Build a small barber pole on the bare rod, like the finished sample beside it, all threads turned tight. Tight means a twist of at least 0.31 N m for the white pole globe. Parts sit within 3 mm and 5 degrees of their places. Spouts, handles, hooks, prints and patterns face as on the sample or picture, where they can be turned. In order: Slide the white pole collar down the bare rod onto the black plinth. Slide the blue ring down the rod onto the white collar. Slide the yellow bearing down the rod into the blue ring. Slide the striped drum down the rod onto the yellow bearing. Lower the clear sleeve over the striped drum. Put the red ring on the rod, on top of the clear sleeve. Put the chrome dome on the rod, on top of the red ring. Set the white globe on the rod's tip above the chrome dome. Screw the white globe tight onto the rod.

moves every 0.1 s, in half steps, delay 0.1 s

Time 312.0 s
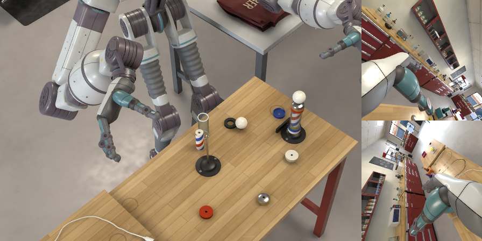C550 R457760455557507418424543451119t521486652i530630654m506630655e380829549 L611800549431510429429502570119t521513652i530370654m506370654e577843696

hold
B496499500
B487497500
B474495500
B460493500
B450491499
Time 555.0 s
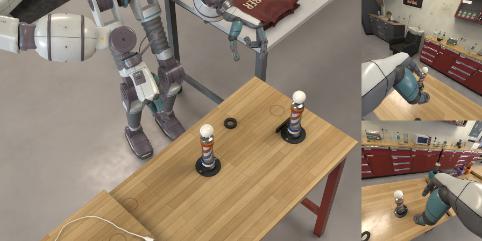C550 R470820530537593504510500400044t521514653i521602655m509554593e334745551 L541813578501571430400500499039t521483653i521401655m509446592e513856698

done
